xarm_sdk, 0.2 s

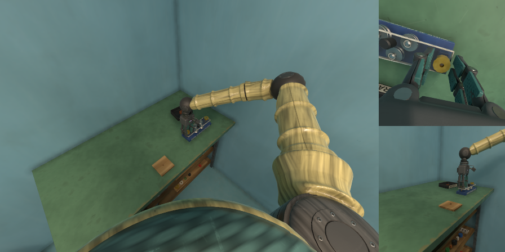R 756 -270 74, 0 0 -100, -38 92 0, 42. Base. Camera 125 -30 846, 63 -26 -73, -37 -93 0
arm.set_servo_cartesian([756.2, -270.2, 73.5, 179.9, 0.0, -157.5])
arm.set_gripper_position(315)
base.move(0.0, 0.0, 0.0)

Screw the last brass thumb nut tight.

arm.set_servo_cartesian([756.6, -270.6, 73.7, 179.7, 0.1, -157.6])
arm.set_gripper_position(134)
